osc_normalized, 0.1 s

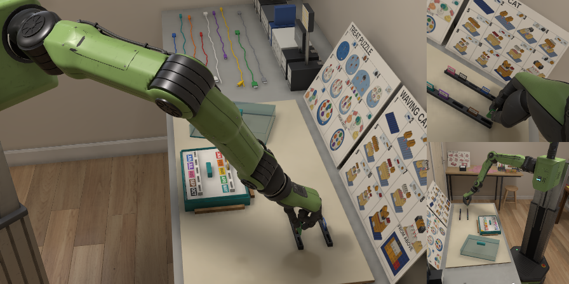R 370 -589 899, 7 8 -100, 77 -64 0, 0, tips 14 39 124, 24 51 126, 7 54 125, -10 42 56. Base. Camera -444 -1164 1789, 58 60 -55, 70 -71 -5

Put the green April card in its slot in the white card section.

[0.043, 0.097, 0.022, -0.013, -0.079, -0.018, 1.00, 0.000, 0.000, 0.000, 0.000, 0.000, 0.000, 0.000, 0.000, 0.000, 0.000, 0.000, 0.000, 0.000, 0.000, 0.000]
